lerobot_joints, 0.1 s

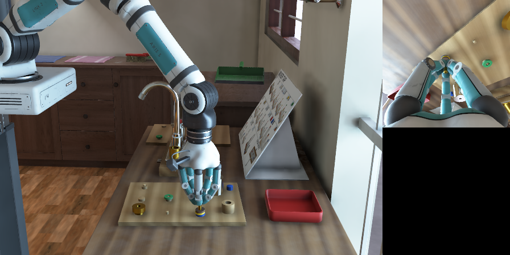R joints 24 53 85 1 42 -116, 613 -248 861, 0 0 -100, -3 100 0, 3, tips 0 -11 147, 8 -2 149, 4 7 148, -6 7 148, -10 -4 147. Torso joints 736. Base. Camera 678 -1242 1352, -8 95 -30, 100 8 0
{"j1.pos": 24.4, "j2.pos": 52.6, "j3.pos": 85.2, "j4.pos": 0.5, "j5.pos": 42.0, "j6.pos": -116.3, "grip.pos": 2, "thumb_x.pos": 0.0, "thumb_y.pos": -10.8, "thumb_z.pos": 146.7, "index_x.pos": 8.3, "index_y.pos": -2.5, "index_z.pos": 149.5, "middle_x.pos": 4.3, "middle_y.pos": 7.2, "middle_z.pos": 148.1, "ring_x.pos": -6.2, "ring_y.pos": 7.4, "ring_z.pos": 147.5, "little_x.pos": -10.4, "little_y.pos": -3.5, "little_z.pos": 146.6, "t1.pos": 736.5, "forward.pos": 0.0, "left.pos": 0.0, "turn_left.pos": 0.0}

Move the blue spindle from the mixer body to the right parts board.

{"j1.pos": 24.4, "j2.pos": 52.6, "j3.pos": 85.2, "j4.pos": 0.5, "j5.pos": 42.0, "j6.pos": -116.4, "grip.pos": 0, "thumb_x.pos": 0.0, "thumb_y.pos": -9.3, "thumb_z.pos": 146.2, "index_x.pos": 5.2, "index_y.pos": -1.0, "index_z.pos": 148.5, "middle_x.pos": 2.3, "middle_y.pos": 5.2, "middle_z.pos": 146.6, "ring_x.pos": -4.2, "ring_y.pos": 4.9, "ring_z.pos": 146.5, "little_x.pos": -8.4, "little_y.pos": -2.0, "little_z.pos": 145.6, "t1.pos": 736.5, "forward.pos": -0.1, "left.pos": 0.2, "turn_left.pos": 0.0}
